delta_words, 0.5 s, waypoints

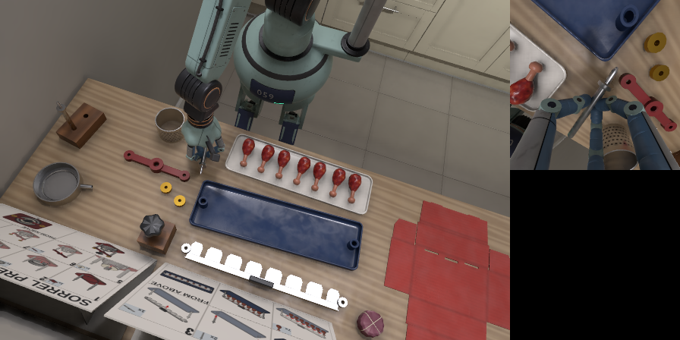R -65 854 477, 0 100 -4, -100 0 10, 4, tips 0 -15 145, 5 6 141, -5 6 141. Base. Camera 910, 8 89 45, 100 -9 0

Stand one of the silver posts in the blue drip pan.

R right 132 up 59 near 96 tipnear 31 ccw 3 tipleft 10 open 22t500529480i473481474m526482475 B500500500
